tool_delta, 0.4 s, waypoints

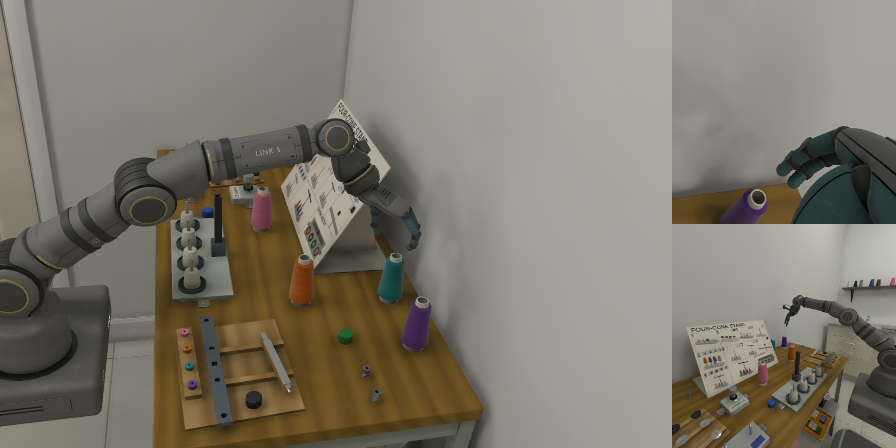R 160 561 923, 18 96 19, 84 -5 -54, 57, tips 13 5 104, 18 74 105, 3 74 105. Base. Camera 780, 5 51 86, 100 -10 0

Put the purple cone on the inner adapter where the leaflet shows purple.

R484568559496532522501t500500500i500500500m500501500 B500500500
